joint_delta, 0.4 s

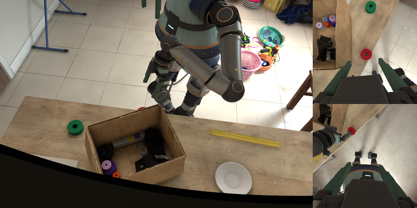R joints 136 7 -87 90 -44 97 -93, 282 32 1251, 0 0 -100, 0 -100 0, 80. L joints 57 52 -52 132 64 -99 54, 400 188 1007, 34 -8 -94, -22 -98 0, 80. Torso joints 392. Camera 806 759 1860, -36 -46 -81, -80 60 1

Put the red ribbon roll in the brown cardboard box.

L404475426433355610474500
